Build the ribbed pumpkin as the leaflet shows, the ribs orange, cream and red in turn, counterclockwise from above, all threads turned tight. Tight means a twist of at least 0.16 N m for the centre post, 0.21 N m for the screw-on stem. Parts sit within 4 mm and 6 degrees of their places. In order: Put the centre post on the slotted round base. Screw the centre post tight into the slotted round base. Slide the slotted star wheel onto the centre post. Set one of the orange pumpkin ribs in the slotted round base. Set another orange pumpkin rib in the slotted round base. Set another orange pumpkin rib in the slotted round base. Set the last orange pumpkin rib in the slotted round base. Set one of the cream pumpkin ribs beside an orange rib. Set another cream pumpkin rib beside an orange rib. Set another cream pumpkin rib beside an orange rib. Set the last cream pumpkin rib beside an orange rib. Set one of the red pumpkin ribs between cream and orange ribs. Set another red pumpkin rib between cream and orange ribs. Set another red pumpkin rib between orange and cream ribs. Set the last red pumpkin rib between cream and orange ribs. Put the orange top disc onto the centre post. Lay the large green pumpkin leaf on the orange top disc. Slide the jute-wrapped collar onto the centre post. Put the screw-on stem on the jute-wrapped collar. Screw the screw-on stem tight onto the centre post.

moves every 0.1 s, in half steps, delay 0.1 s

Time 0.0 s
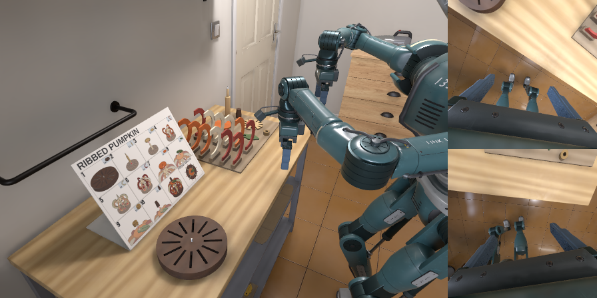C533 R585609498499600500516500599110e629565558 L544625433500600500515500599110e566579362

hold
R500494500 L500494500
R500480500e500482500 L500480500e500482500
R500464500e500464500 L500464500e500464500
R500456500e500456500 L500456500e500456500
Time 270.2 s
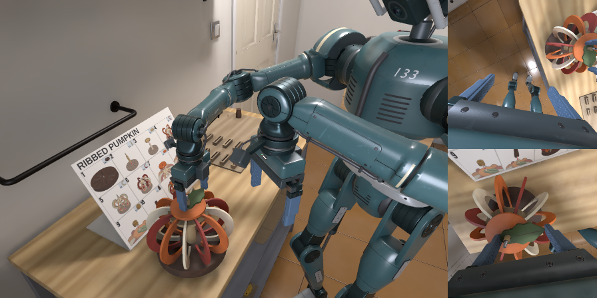C533 R476637401500600501550499587089e509582468 L522601357500600500459500591110e582562315

R500500500500500500512
hold
hold
hold
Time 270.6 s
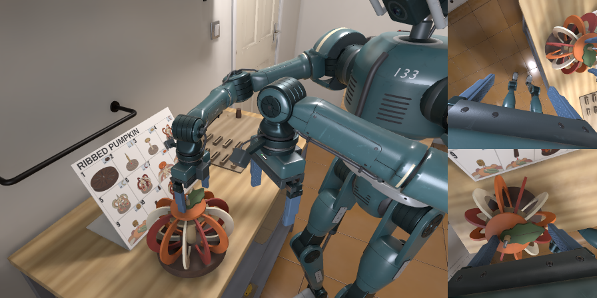C533 R476637401500600501550499587101e509582468 L522601357500600500459500591110e582562315

R500490500
R500470500
R500454500
R500450500
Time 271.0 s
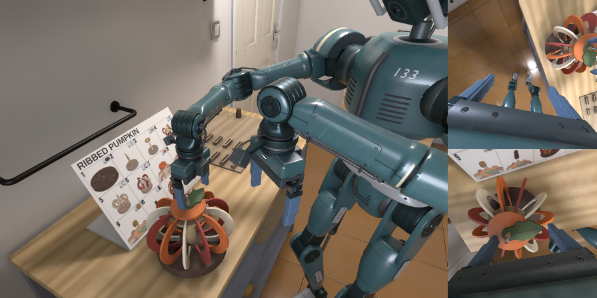C533 R476631401500600501550499587101e509580469 L522601357500600500459500591110e582562315

R500462500
R500482500
hold
hold
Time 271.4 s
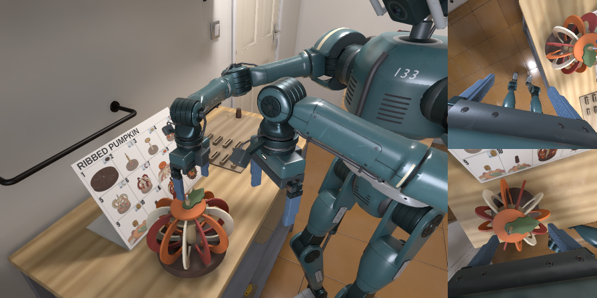C533 R477626402500600501550499587101e508577469 L522601357500600500459500591110e582562315

R502486507500500500460
R507474517500500500460
R520486545500500500460
R534508576500500500463
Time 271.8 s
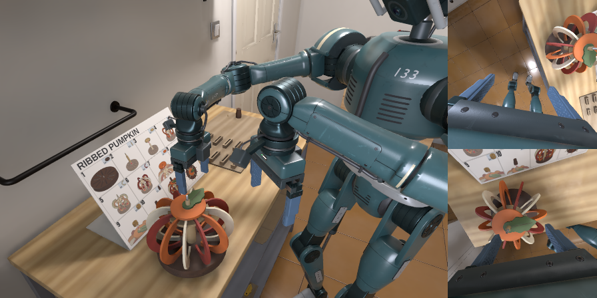C533 R479623406499600501550499587082e508577474 L522601357500600500459500591110e582561315

R545524599
R550528609
R551530612
R552530610
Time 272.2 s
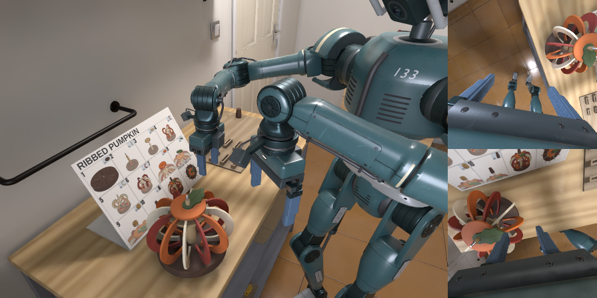C533 R489628428499600501550500587054e511580500 L522601357500600500459500591110e582562315

R552532610
R551532612
R552530610
R552530610
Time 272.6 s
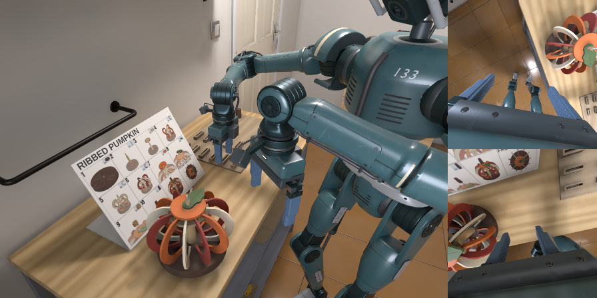C533 R500635452499600501550500587054e523579524 L522601357500600500459500591110e582562315

R550530609
R550530609
R550530609
R550530608
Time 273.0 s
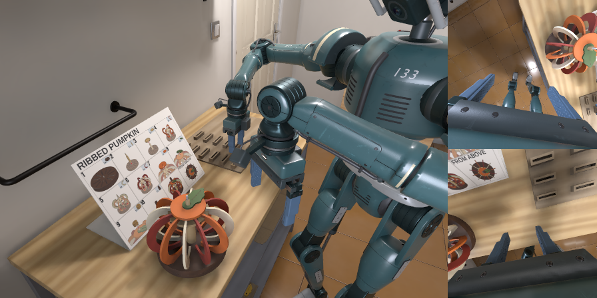C533 R511642476499600501550500587054e541571543 L522601357500600500459500591110e582562315

R550530608
R550530609498502499500
R550530609
R550530609e579438518
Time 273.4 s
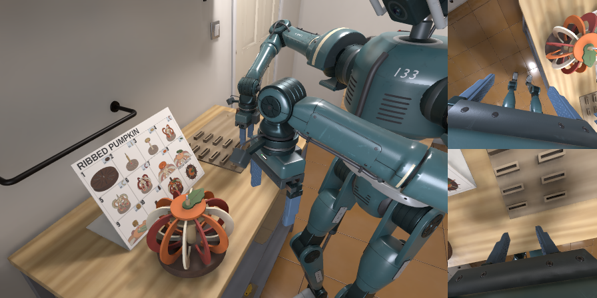C533 R522648500500600500550500587054e560555552 L522601357500600500459500591110e582562315

R548530609
R546530608
R550530609
R550530609
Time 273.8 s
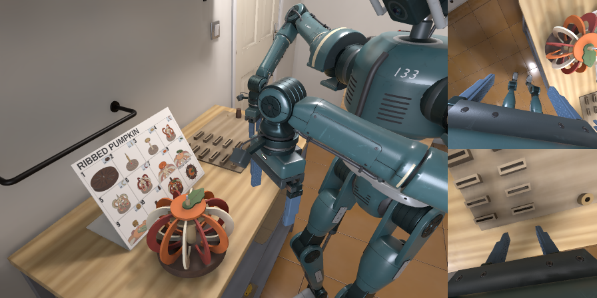C533 R533655524500600500550500587054e573544553 L522601357500600500459500591110e582561315

R549530611
R547530611e524486498
R546530608
R544528601
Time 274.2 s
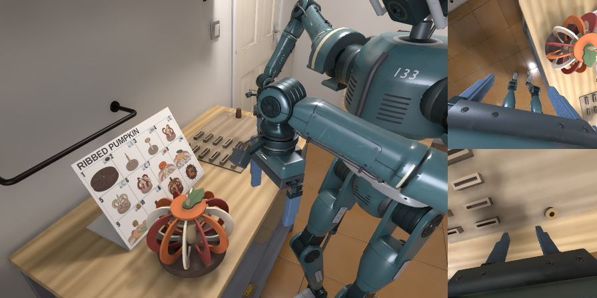C533 R543662547500600500550500587054e578540553 L522601357500600500459500591110e582562315

R535520579
R522514551
R510506525
R504502508
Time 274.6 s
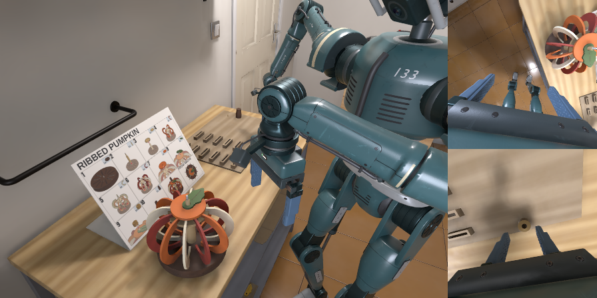C533 R549665560500600500550500587054e580542553 L522601357500600500459500591110e582562315

hold
hold
hold
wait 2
R500522500
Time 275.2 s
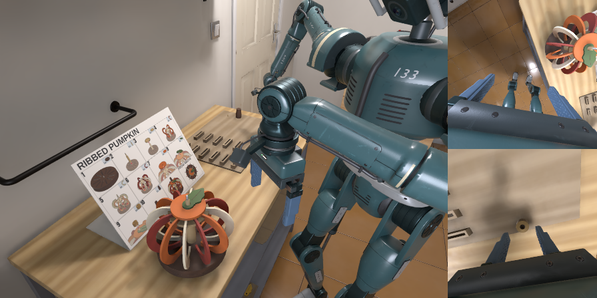C533 R549665560500600500550500587054e580542553 L522601357500600500459500591110e582562315

R500544500
R500554500
R500548500
R500528500
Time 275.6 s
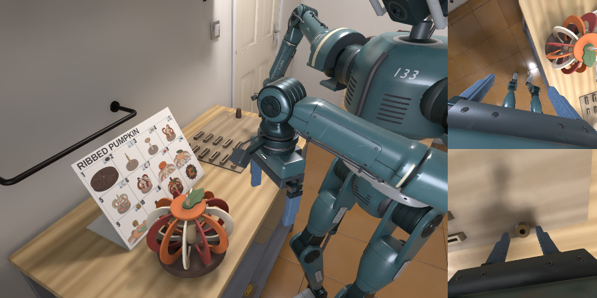C533 R549674560500600500550500587054e573549554 L522601357500600500459500591110e582562315

R500510500
hold
hold
R500498500500502500460
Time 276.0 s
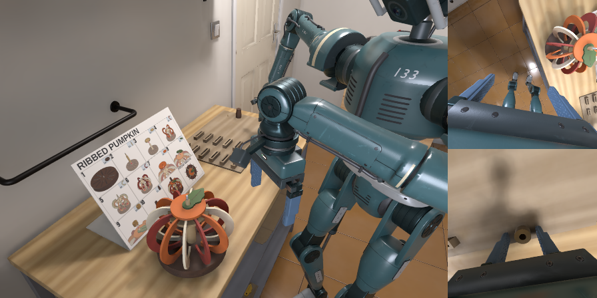C533 R549676560500600500550500587054e571550554 L522601357500600500459500591110e582562315

R500498500500502500460
R500500500500500500460
R500500500500498500460
R500500500500500500465
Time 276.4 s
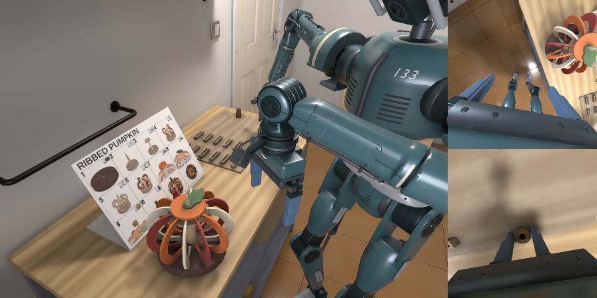C533 R549676560500600500550500587031e572550554 L522601357500600500459500591110e582562315

hold
hold
hold
R499480497
R495462490500498500500
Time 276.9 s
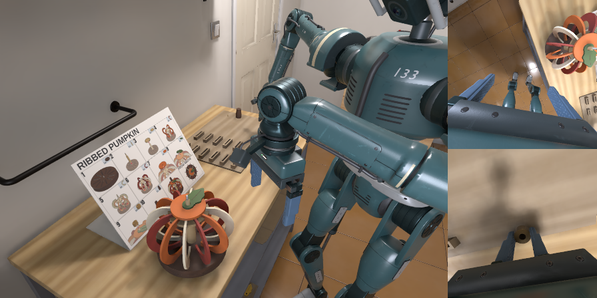C533 R549676560500600500550500586031e572548554 L522601357500600500459500591110e582562315

R484454462500496500500e517468495
R468456429500494500500e506472494
R458460406500492500500e498482495
R453466394500490500500e492498499
